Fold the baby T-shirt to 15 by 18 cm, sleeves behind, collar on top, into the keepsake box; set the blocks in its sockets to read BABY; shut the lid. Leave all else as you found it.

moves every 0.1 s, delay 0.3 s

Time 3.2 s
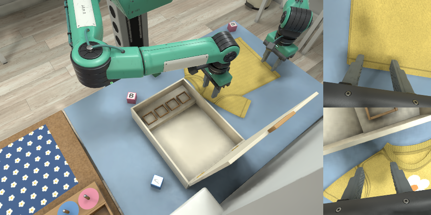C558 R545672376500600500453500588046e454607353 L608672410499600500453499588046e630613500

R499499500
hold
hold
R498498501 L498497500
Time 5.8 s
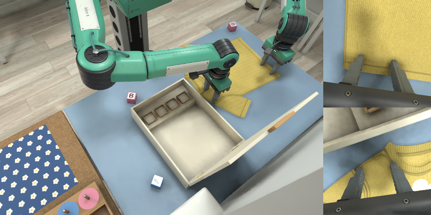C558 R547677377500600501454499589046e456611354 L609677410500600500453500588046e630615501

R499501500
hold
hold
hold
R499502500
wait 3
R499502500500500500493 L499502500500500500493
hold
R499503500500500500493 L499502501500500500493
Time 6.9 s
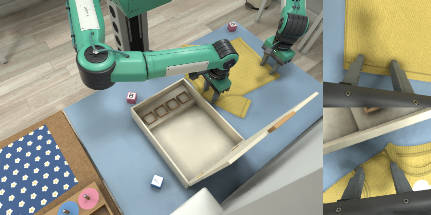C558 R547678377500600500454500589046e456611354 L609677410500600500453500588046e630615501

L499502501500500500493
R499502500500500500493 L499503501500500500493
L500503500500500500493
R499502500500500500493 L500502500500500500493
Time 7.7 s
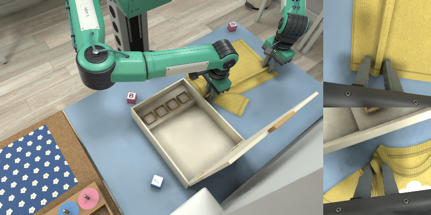C558 R547678377500600501453500589018e456611354 L609677410500600500453500588019e630615501

L499502501500500500495
R499502500500500500497
L500503501500500500497
hold
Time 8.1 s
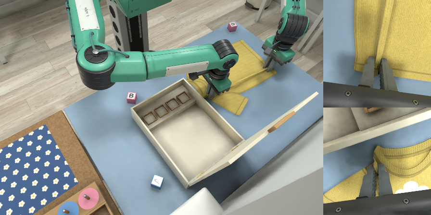C558 R547678377500600501453500589006e456611354 L609677410500600500453500588010e630615501

L499502501
R499503500
hold
L499503501
R499502500
hold
hold
hold
R499503500 L500502501
hold
hold
R499502500 L499503501
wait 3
R499498500 L500498501
R499492500499499500500 L500493501
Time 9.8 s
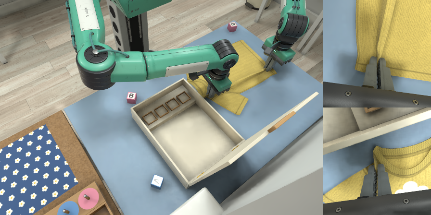C558 R547678377500600501454499589004e456611354 L609677410500600500453500588003e630615501

R499485500 L500485501
R499479501 L499479501500499500500
R500477500499500500500 L500477500
R501479499498499499500 L501477499499499499500
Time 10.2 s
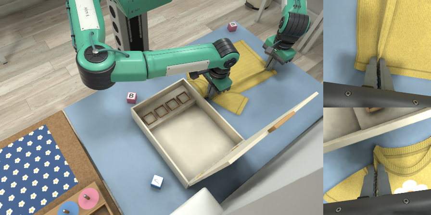C558 R547677377500600500453500588004e456610354 L610676410500600500453500588003e630615501

R502479498498499499500 L502479499498499498500
R503479497498499499500 L502479498498499498500
R504479496497499499500 L503478497498499499500
R504479495497499498500 L503478497497499499500
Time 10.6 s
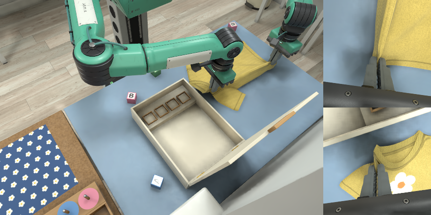C558 R548667376501600498452502588004e456606354 L610666410501600499452501588003e630612501

R505479495498499498500 L504479497
R505479495498499499500 L504480497498500498500e500491498
R504484496498500499500 L503484497498500498500e500491498
R503489497 L502488498498499499500
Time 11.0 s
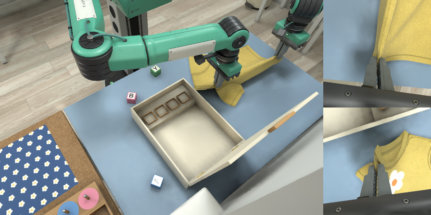C558 R550659374503600495451506587004e457601354 L612658409502600496451505587003e631608502

R501494498 L501494499
hold
R499499500499499500500 L499499500
hold
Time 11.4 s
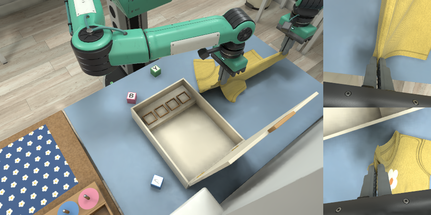C558 R552651372504600493451508587004e458597354 L614651407504600493451508587003e631605502

hold
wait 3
R501495498499500499500 L501494498499500499500
R503489495498500498500 L503488496498500498500
R506482491497499498500 L505482493497499498500
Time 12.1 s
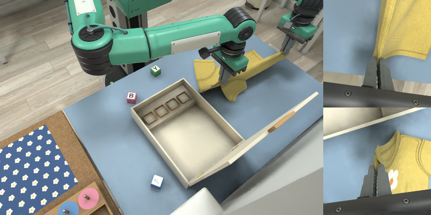C558 R552651372504600492450509586004e459596354 L614651407504600493451508587003e631605502

R508478489496499498500 L507478491496499498500
R510477488496499497500 L508477489496499497500
R510478487496499497500 L508477489496499497500
R510478486495499497500 L508477488495499497500
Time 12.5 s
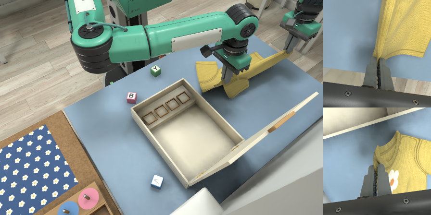C558 R553648370506599490450511586004e459594355 L615648406506599491451511586003e631603501

R510478486495499497500 L509478488495499497500
R510478486496499497500 L509478488496499497500
R510479486496499497500 L509479488496499497500
R510480485495499497500 L508479488495499497500e498491493
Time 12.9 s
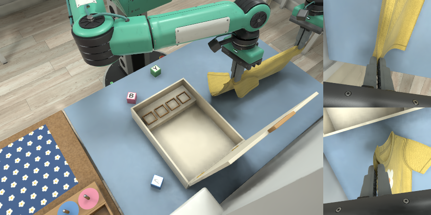C558 R559638364510598483449519584004e461589356 L620637400510598484450519584003e630600499

R510480485495499497500 L509479487495499497500e497489491
R510480485495499497500 L509480487495499497500
R510481484495499497500 L509481486495499497500
R511479484495499496500 L510480485495499497500
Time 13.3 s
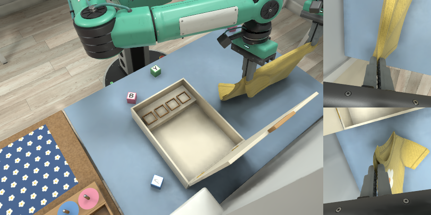C558 R564629357514596477449527582004e464584358 L624628394514597478449526582003e630596497

R511481484495499496500 L510481486496499496500
R511482484495499497500 L510481486496499496500
R511482483495499497500 L510482485495499497500
R511482482495499496500 L510482484495499497500
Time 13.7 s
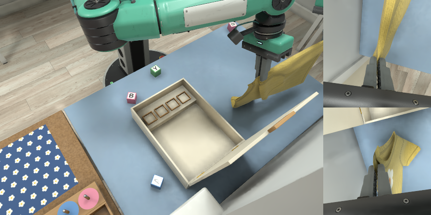C558 R569620350519594471449535579004e466581360 L629620388518594471449534579003e628593493

R512482482495499496500 L511482483495499496500
R512483482495499497500 L511482483495499496500
R512484482495499497500 L511484484495499497500
R510486486496500497500 L509487487496500497500
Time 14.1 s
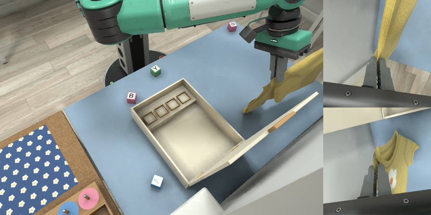C558 R574613343523591465450541576004e469578362 L633613382522591466450540577003e627590489

R505490490497500498500 L505490491497500498500
R502494495 L502494496
L499497499
hold
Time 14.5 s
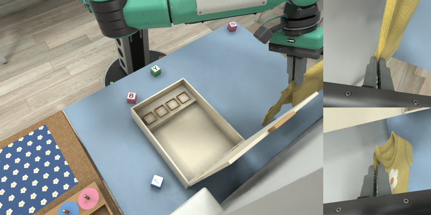C558 R581606335527587459451549572004e474576365 L639606374527588460452548573003e625588484

hold
hold
hold
hold
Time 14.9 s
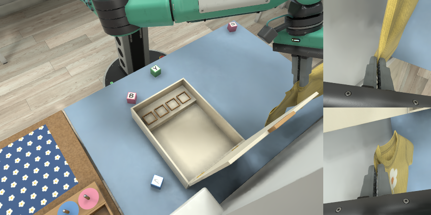C558 R582605333528587458451550571004e475575365 L640604372528587459452550572003e624588483

hold
R497499501
hold
R498499500
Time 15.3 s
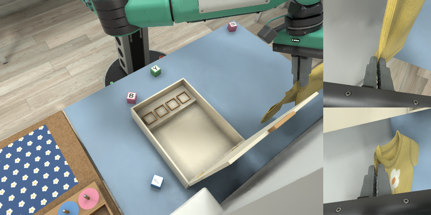C558 R582605333528587458451550571004e475575365 L640604372528587459452550572003e624588483

hold
hold
R497502504 L496501504
R494505507 L493504508e503501507
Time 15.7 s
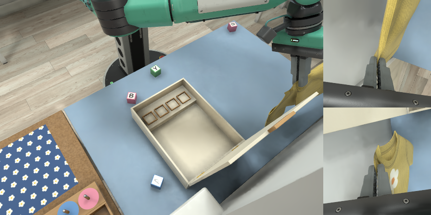C558 R581605333528587458451550571004e474575365 L640604372528587459452550572003e624588483

R491508511500500499500 L492508512499500499500
R489510513 L490510514
R489512514 L489512515
R489512514499500500500 L489511515
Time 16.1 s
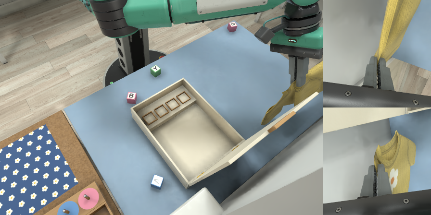C558 R581606335528586458451550571004e473576364 L639606374528587459452550572003e625588485

R489512514 L490511515499499500500
R489513514 L489512514499499499500
R489513514500501499500 L489513514
R489513513 L489512514
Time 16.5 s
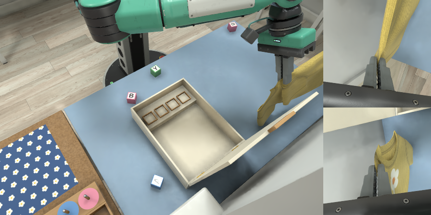C558 R577611340529586458451551571004e468577361 L635610380529586458452551572003e628591493

R489513513499500499500 L489512514499500500500
R490513514 L490513514499500499500
R490513514 L490514513
R490514512499500500500 L490513513499500500500
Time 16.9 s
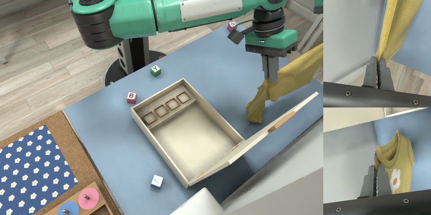C558 R572618347529585457452552571004e463580359 L631617387530585457452552571003e630594499

R490515513 L490514513
R490514513499500499500 L490513513499500499500e502504513
R490513513e496503498 L490513513
R490514513 L490514513499500499500
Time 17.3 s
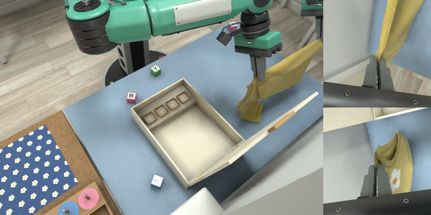C558 R569623352530585456453553570004e460582357 L627623392530585456452553570003e631598505

R490514513499500500500 L490514512
R490515513499500499500 L491515513
R490515513499500499500 L490514513499500499500
R490515513 L490514513
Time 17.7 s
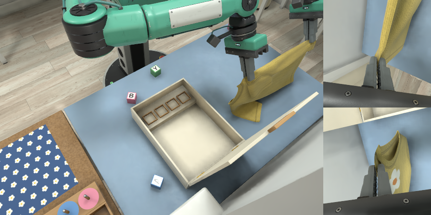C558 R565631358531584455453554570004e458584356 L623630398531584455453555569003e632600511

R490514513499500500500 L490514513
R490514512 L491514513499500499500
R490515512499500499500 L490515513
R490515513 L490514513
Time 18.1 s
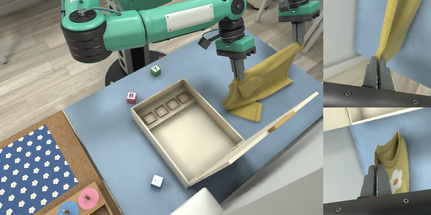C558 R561638364532583454453556569004e456587355 L619637404532583454453556568003e632603517

R490514513499500499500 L490514513499500499500
R490513513 L490514513
R490514513499500500500 L491513513
R490515513498500500500 L490513513499500499500
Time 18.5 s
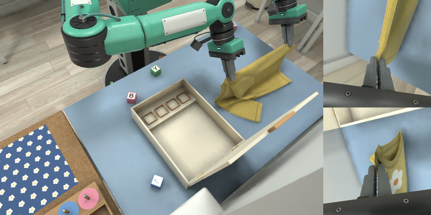C558 R557644369533582453454557568004e455590354 L616643409532582453454557568003e632606522

R491514513 L490514513
R490514514499501499500 L490515513499500499500
R490514513 L490514513
R490515513499500499500 L490514513
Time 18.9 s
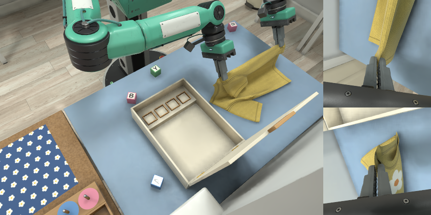C558 R553651375533581452454559567004e456593354 L611650415533581452455559567003e632608526

R490514513 L490513513499500499500
R490514513499500499500 L490514513
R490514513 L490514513499500499500e499503508
R491513512499500500500 L491513513e499502508
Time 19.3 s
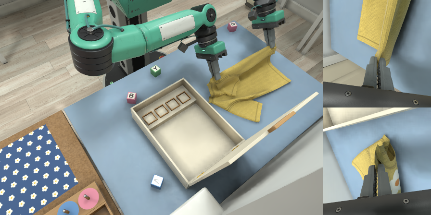C558 R549658381534580451455560567004e457597354 L607657421534580451455560566003e632611531

R492511510 L492510510499500499500e499504506
R494508508499500499500 L494507507e499503503
R496503504 L496503504
L498500501
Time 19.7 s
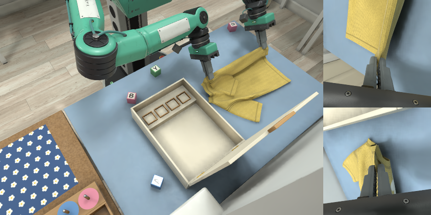C558 R545664387535579450456561566004e458601354 L604664427535579450455561565003e631613535

R499499500
hold
hold
hold
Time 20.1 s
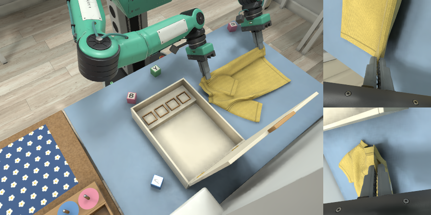C558 R544667389535579449456562565004e458603354 L602666429535579449456562565003e631613536

hold
R500499500 L500499500
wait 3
R497501502 L497501503
R495503504 L496503505
R494506507 L495505507
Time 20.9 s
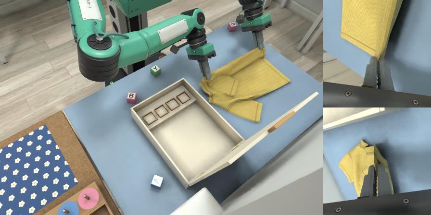C558 R544667389535579449456562565004e459603354 L602666429535579449456562565003e631613536

R493507509 L493506508
R491507509500500501500 L492506509
R491507509 L492506510
R491506510e505501502 L492505510
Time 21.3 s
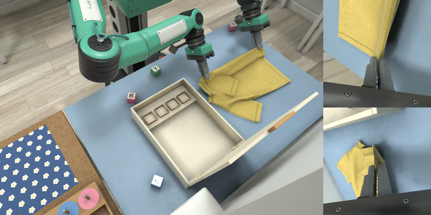C558 R543668391535579449456562565004e459604354 L601668430535579449456562565003e630614537

R492505510499500500500e505503502 L492505510
R492504510e505504502 L492504511
R491504511e505504502 L492504511
R491504512 L492504511
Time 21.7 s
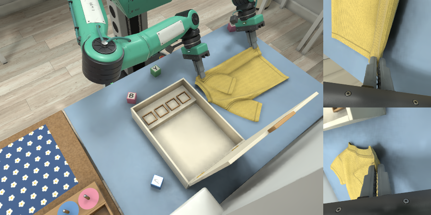C558 R539672395534579449456561565004e461606355 L598671435535579449456562565003e630615540

R492503511 L491502511
R493502509 L493502509
R494501507 L495501506
L497500504
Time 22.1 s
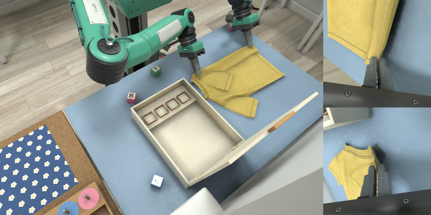C558 R536674400534579449456562565004e463607356 L595673439535579449456562565003e629616542

hold
hold
hold
hold
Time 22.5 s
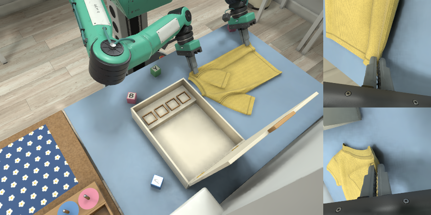C558 R534675403534579449456562565004e464609356 L593674442535579449456562565003e629617544

R499499500500500500513 L499499500500500500514
hold
hold
hold
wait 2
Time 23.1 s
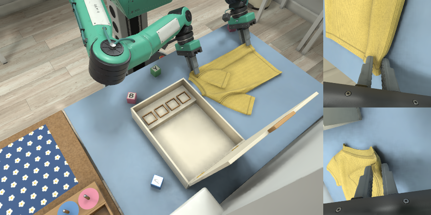C558 R534674402534579449455561565017e464609356 L593674442535579449456561565017e629617544

R497497503502500501500 L497497502501500502500
R496495506504500502500 L496494504503500503500
R494492508506500503500 L495491506506501504500
R494489508507500504500 L494489506508501505500
R495487506508500505500 L493487506508500505500e503489495
R497487504509500505500 L495487505508500505500
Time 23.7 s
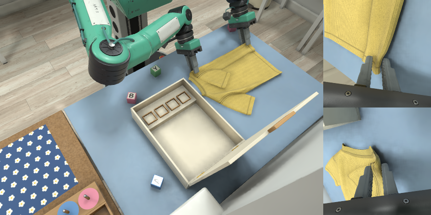C558 R534673404533581451454559567017e463608356 L593673443533581451454559566017e629616545

R498487502509500505500 L498486502508500506500
R499487500508500506500 L499486500508500506500
R500485499508500506500 L500485499508500505500
R500484498508500505500 L501485498508500505500
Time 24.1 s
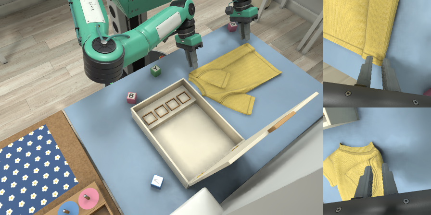C558 R532668406527588461451547573017e460605355 L591668446526588461451547573017e629611543

R501484496508500505500 L501484496508500505500
R503485495508500505500 L502484494508500505500
R503487495506500504500 L503487494506500505500
R502490495504500502500 L503490495504500503500
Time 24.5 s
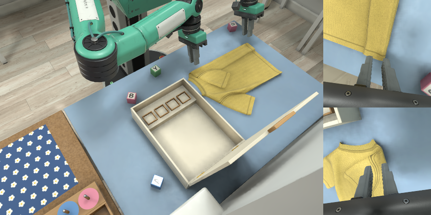C558 R532662406519594473447533578017e457602354 L591662445518594473447533578017e630609539

R501494498502500501500 L501494498502500501500
hold
hold
hold
